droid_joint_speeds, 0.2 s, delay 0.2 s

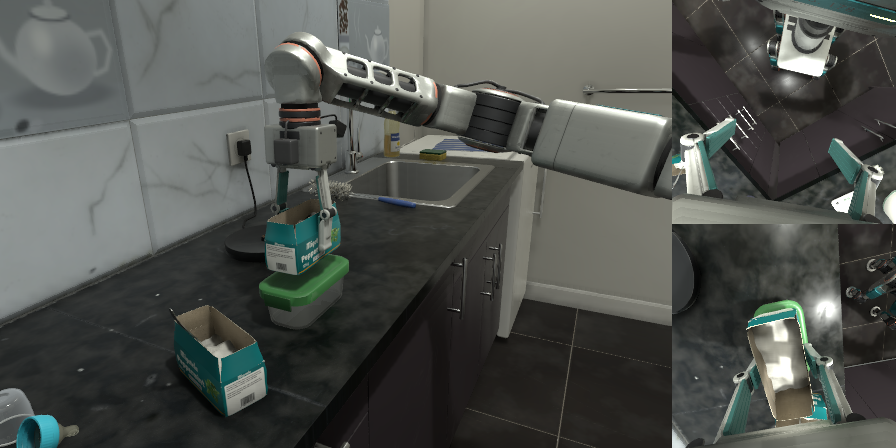R joints 120 65 -89 68 -136 132 89, 607 -611 132, 4 4 -100, -71 70 0, 65. L joints 147 0 -82 81 -93 127 -137, 396 -65 321, 0 0 -100, 0 100 0, 144. Torso joints 180. Camera 748 110 405, -25 -91 -33, -96 28 -4

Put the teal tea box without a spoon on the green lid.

[-0.13, 0.04, 0.06, 0.07, 0.06, -0.12, 0.11, 0.56, 0.00, 0.00, 0.00, 0.01, 0.00, 0.00, 0.00, 0.00, 0.000]
